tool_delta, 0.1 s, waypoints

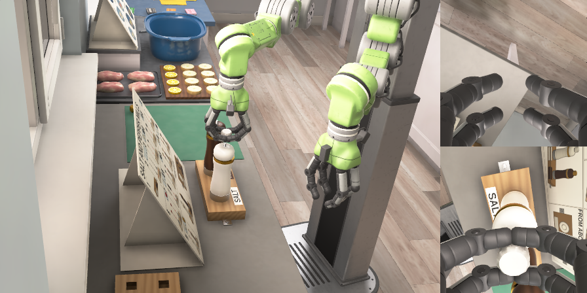R 67 677 1169, 0 100 2, -100 0 -2, 0, tips 18 -7 130, 18 4 131, -18 6 128, -18 -6 129. L 283 658 925, 0 100 0, 60 0 -80, 21, tips 18 18 147, 18 -18 147, -18 -18 146, -18 18 147. Base. Camera 887, 4 51 86, 100 -8 0

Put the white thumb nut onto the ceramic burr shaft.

R503500503500501499501t500508495i500487492m500492496r500509495 L500500500500500500501t500501500i500500499m500501500r500500500 B500500500
